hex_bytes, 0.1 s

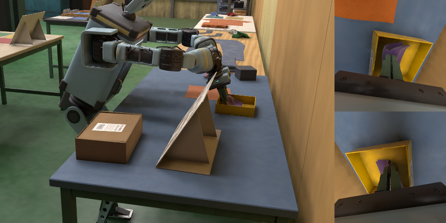R 310 599 1857, 41 91 -6, -89 41 20, 5. L 322 590 1947, 39 91 -10, 89 -41 -21, 2. Base. Camera 662, 1 34 94, 100 -3 0

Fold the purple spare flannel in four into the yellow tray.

7FC7ED7EB800800800F098028137EB800800800F65800800800
